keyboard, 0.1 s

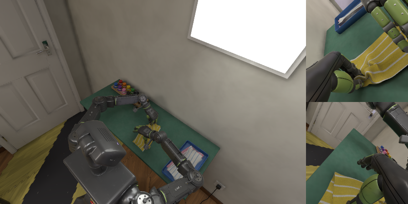R -43 1027 643, -24 95 21, -71 -32 63, 96, tips 15 -12 123, 21 106 124, 4 106 126, -13 107 122, -28 104 102. L 37 1048 782, 1 100 0, -80 1 59, 0, tips 15 -38 126, 23 -52 126, 4 -54 127, -13 -47 122, -28 -49 109. Base. Camera 1076, 3 72 69, 100 -5 0

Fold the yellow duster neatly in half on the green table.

R> f2 w1
